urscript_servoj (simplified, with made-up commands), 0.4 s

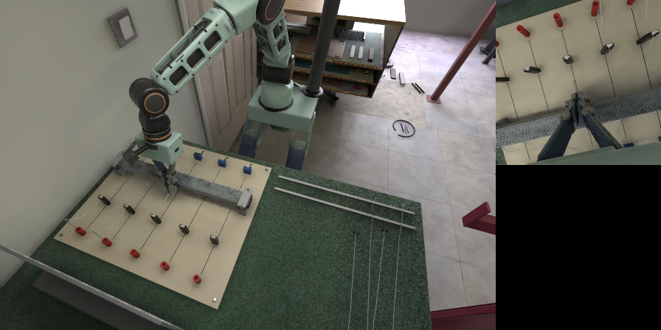R joints -3 31 -29 87 22 56 148, 591 -159 56, 19 0 -98, 0 -100 0, 0. Torso joints 236. Base. Camera 873 201 644, -58 -23 -78, -35 94 -2
servoj([-0.0498, 0.5387, -0.5012, 1.5236, 0.3856, 0.9804, 2.5804])
rq_move(255)
set_torso([0.236])
set_base([0.000, 0.000, 0.0000])

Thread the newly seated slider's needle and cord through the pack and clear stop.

servoj([-0.0328, 0.5800, -0.4819, 1.4593, 0.4272, 0.9502, 2.5752])
set_base([0.000, 0.000, 0.0001])
